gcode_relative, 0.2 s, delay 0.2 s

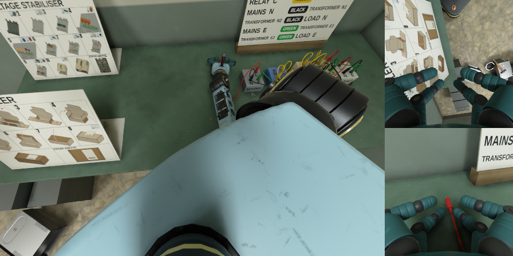R 469 -549 27, 62 -73 -29, -76 -65 0, 33, tips 19 -24 109, 19 24 109, -19 15 131, -19 -15 131. L 459 331 325, 0 0 -100, -67 74 0, 32, tips 19 24 109, 19 -24 109, -19 -17 131, -19 17 131. Base. Head -40 68. Camera 96 -36 595, 29 -25 -93, -64 -76 0

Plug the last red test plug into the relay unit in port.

T1 G91 G1 X-1.5 Y-3.1 Z2.0 A-0.4 B-0.3 C7.8 S32.5
T1 M100 (ring) 0.0 -1.5 0.2
T2 G91 G1 X0.2 Y0.3 Z-0.2 A0.0 B0.0 C0.0 S31.9
